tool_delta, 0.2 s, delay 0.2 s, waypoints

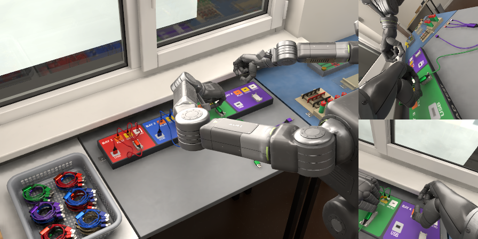R 230 1053 1415, -41 91 -10, -51 -14 85, 5, tips 18 32 107, 18 62 108, 7 43 75, -10 40 66, -22 39 60. L 135 1108 1310, 9 96 25, -84 21 -50, 0, tips 17 -41 104, 20 -51 106, 7 -44 68, -10 -41 61, -21 -40 55. Base. Camera 1160, 0 67 75, 100 0 0

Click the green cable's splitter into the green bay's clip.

R499500500499500501499t500501499i500500500m500500500r500500500l500500500 L502498506500500500500t500501502i500497502m499500507r500501506l500501504 B500500500
